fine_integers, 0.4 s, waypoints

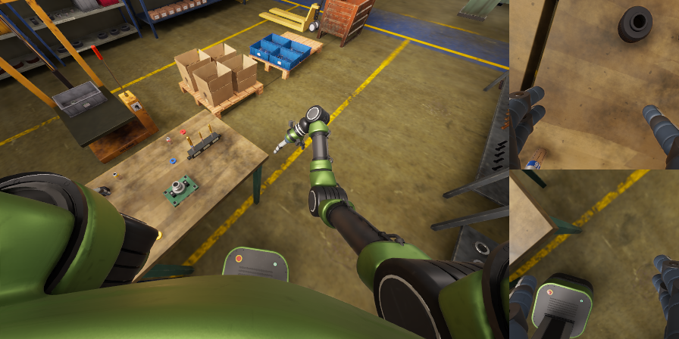R 662 -93 122, 12 5 -99, 38 -92 0, 126, tips 0 -75 146, 12 74 147, -12 74 147. L 245 743 99, 4 12 -99, 95 -32 0, 110, tips 0 64 146, 12 -63 147, -12 -63 147. Camera 100 11 829, 50 7 -86, 14 -99 0
66233,-9320,12158,-30515,-6030,-2021,12610,0,-7485,14559,1152,7363,14674,-1151,7363,14674,24547,74285,9895,-24878,-17885,-1653,11010,0,6433,14581,1151,-6287,14691,-1151,-6288,14691

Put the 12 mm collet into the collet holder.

66283,-9288,12110,-30522,-6007,-2015,12610,0,-7483,14560,1152,7360,14675,-1152,7360,14675,34659,77802,10255,-22868,-20948,-783,7749,0,4598,14552,1152,-4448,14656,-1151,-4448,14656
